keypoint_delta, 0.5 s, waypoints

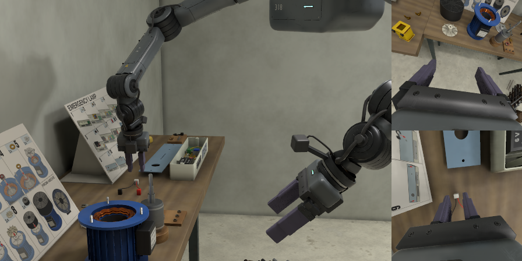R -203 502 1598, 2 96 26, 99 0 -10, 30. L 140 371 859, -70 69 19, 16 -11 98, 94. Base. Camera 1383, 0 23 97, 100 2 0

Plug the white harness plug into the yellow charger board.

R496542500501499500501499499 L500500500
